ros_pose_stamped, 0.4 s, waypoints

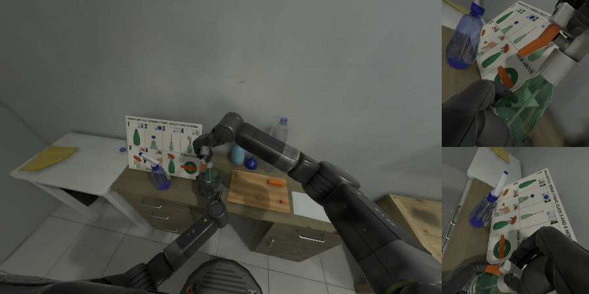R 468 129 230, 1 1 -100, 44 90 1, 10, tips 15 31 124, 19 56 125, 3 56 125, -13 55 122, -28 52 109. L 493 109 72, 91 -18 -37, -20 -98 -1, 62, tips 18 -12 124, 22 -89 126, 5 -89 125, -12 -91 121, -28 -86 109. Base. Head 7 44. Camera 78 10 688, 71 9 -70, 12 -99 0
right_pose: {position: {x: 0.4675, y: 0.1289, z: 0.2298}, orientation: {x: 0.227, y: 0.974, z: 0.004, w: 0.003}}
right_gripper: {position: 0.0097}
right_thumb: {thumb_x: 0.0152, thumb_y: 0.0312, thumb_z: 0.1241}
right_index: {index_x: 0.0194, index_y: 0.0561, index_z: 0.1255}
right_middle: {middle_x: 0.0034, middle_y: 0.0556, middle_z: 0.1254}
right_ring: {ring_x: -0.0126, ring_y: 0.0549, ring_z: 0.1223}
right_little: {little_x: -0.0281, little_y: 0.0519, little_z: 0.1094}
left_pose: {position: {x: 0.4934, y: 0.1091, z: 0.0723}, orientation: {x: 0.822, y: -0.087, z: 0.560, w: 0.051}}
left_gripper: {position: 0.0619}
left_thumb: {thumb_x: 0.0178, thumb_y: -0.0123, thumb_z: 0.1239}
left_index: {index_x: 0.0217, index_y: -0.0892, index_z: 0.1264}
left_middle: {middle_x: 0.0046, middle_y: -0.0892, middle_z: 0.1251}
left_ring: {ring_x: -0.0122, ring_y: -0.0907, ring_z: 0.1215}
left_little: {little_x: -0.0277, little_y: -0.0862, little_z: 0.1088}
base: {forward: 0.0000, left: 0.0000, turn_left: 0.000}
head: {pan: 0.121, tilt: 0.762}

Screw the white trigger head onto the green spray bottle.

right_pose: {position: {x: 0.4708, y: 0.1334, z: 0.2292}, orientation: {x: 0.331, y: 0.944, z: 0.003, w: 0.004}}
right_gripper: {position: 0.0000}
right_thumb: {thumb_x: 0.0194, thumb_y: 0.0654, thumb_z: 0.1082}
right_index: {index_x: 0.0197, index_y: 0.0354, index_z: 0.1162}
right_middle: {middle_x: 0.0043, middle_y: 0.0450, middle_z: 0.1200}
right_ring: {ring_x: -0.0115, ring_y: 0.0480, ring_z: 0.1194}
right_little: {little_x: -0.0280, little_y: 0.0518, little_z: 0.1094}
left_pose: {position: {x: 0.4929, y: 0.1100, z: 0.0666}, orientation: {x: 0.825, y: -0.081, z: 0.556, w: 0.056}}
left_gripper: {position: 0.0473}
left_thumb: {thumb_x: 0.0177, thumb_y: -0.0423, thumb_z: 0.1179}
left_index: {index_x: 0.0208, index_y: -0.0801, index_z: 0.1270}
left_middle: {middle_x: 0.0045, middle_y: -0.0723, middle_z: 0.1231}
left_ring: {ring_x: -0.0119, ring_y: -0.0863, ring_z: 0.1218}
left_little: {little_x: -0.0277, little_y: -0.0846, little_z: 0.1091}
